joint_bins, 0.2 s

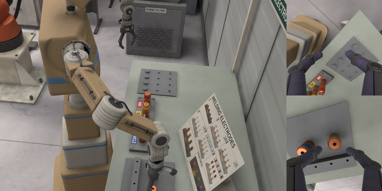R joints 93 75 -126 77 -57 8 -143, 289 -596 97, 0 1 -100, -54 -84 0, 52, tips 0 -35 146, 0 34 146. L joints 112 46 -119 128 -71 4 15, 309 297 221, 0 0 -100, 89 45 0, 49, tips 0 33 146, 0 -33 147. Torso joints 656. Base. Camera 69 -1307 1245, 16 73 -66, 98 -18 4

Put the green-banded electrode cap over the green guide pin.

126 128 128 126 130 129 127 104 128 128 128 128 128 128 128 128 128 128 128 128 128 100 128 128 128 128 128 128 128 128 128 128
